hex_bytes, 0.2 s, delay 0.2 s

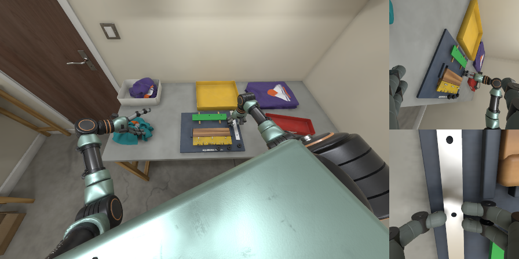R 274 735 504, 0 100 0, -100 0 -3, 18, tips 0 -18 130, 12 17 131, -12 17 131. L -256 545 389, 70 50 51, 41 -86 30, 126, tips 0 75 145, 12 -74 147, -12 -74 147. Base. Camera 1554, 0 85 53, 100 0 0

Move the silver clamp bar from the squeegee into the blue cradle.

7FF7FE804800800800C3F8007DA7FE80082E80080082E800800800800800800800000800800800800800800800800800800800800
